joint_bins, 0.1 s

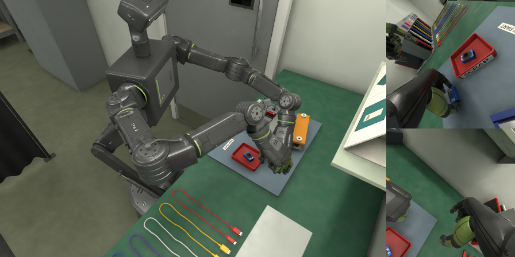R joints 105 46 -97 100 -114 78 -108, 566 -228 151, 0 0 -100, 96 -27 0, 41, tips 15 8 124, 15 85 126, 6 44 74, -10 40 66, -22 39 59. L joints 78 1 -73 45 99 -66 -74, 592 -81 27, 23 -6 -97, 25 97 1, 26, tips 15 -18 124, 15 -73 125, 6 -44 74, -10 -40 66, -21 -39 59. Torso joints 338. Base. Camera 490 -731 804, -25 65 -72, 95 32 -4

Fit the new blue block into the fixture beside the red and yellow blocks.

128 128 128 128 128 128 128 110 128 128 128 128 128 128 128 128 128 128 128 128 128 128 128 128 128 128 128 128 128 128 53 128 128 128 128 128 128 128 128 128 128 128 128 128 128 128 128 128 128 128
